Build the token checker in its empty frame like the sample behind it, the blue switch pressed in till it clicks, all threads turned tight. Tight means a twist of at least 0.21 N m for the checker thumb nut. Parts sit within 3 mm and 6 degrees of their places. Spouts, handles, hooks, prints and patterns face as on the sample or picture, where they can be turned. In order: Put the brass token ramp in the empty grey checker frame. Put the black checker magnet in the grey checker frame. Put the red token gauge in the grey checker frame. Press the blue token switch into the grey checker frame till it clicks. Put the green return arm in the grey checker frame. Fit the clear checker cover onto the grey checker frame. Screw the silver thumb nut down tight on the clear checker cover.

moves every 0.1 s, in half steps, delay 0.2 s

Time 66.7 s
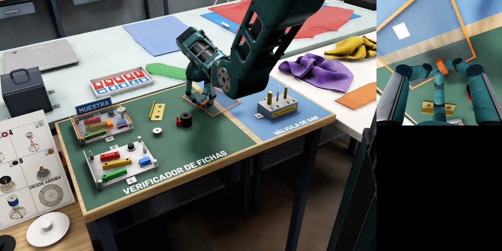C535 R501642484500600500463500407011t500489649i517510653m491505650e522581408

R454444432499456498500t500516490i467481475m524486480
R438466409499450498500m523487481
R427486394501446497500
R425496391501444497500
R424500389501444497500
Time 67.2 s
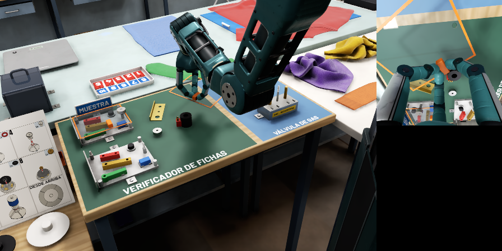C535 R493628472501600501492501400008t500492648i518510653m493504648e523586398

R425500391499446498500
R425500391499446498500
R425502391500446500500
R426502393502446499500
R428500396502448499500
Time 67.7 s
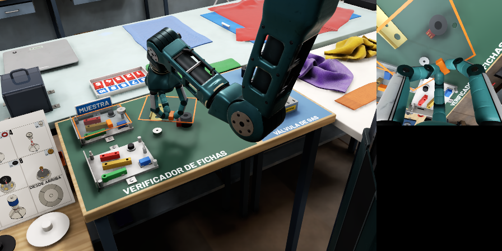C535 R474628443503600503540501408008t500492647i518510653m493504648e526590383

R433500405500452500500
R442502416500458500500
R453504430500466500500
R460506443500474500500
R472512461498484501500
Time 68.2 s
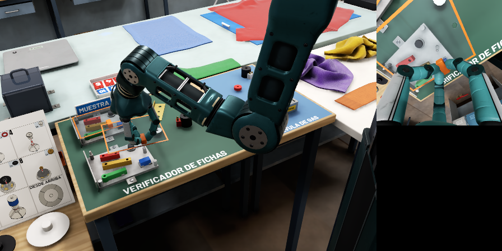C535 R457628417503600506575502434008t500492647i518510653m493504648e526591376

R485516479499492503500
R495512491
hold
hold
R498500501496504493500
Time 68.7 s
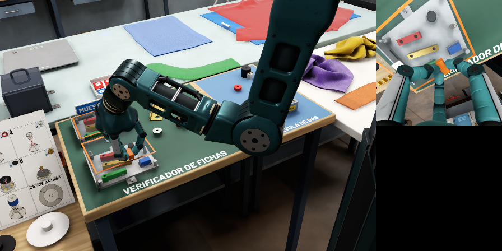C535 R451631408501600507584502445008t500492647i518510653m493504648e526591375

R495502503494510485500
R495500503495510487500
hold
hold
hold
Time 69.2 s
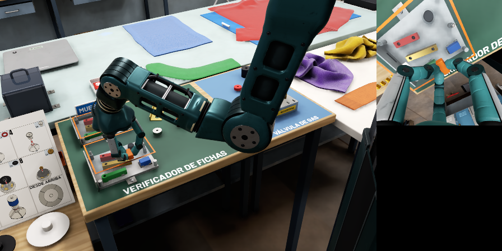C535 R451631408509600503581494441008t500492647i518510653m493504648e521590377

hold
hold
R498502501
R498504501503498501500
R500506500504498500500
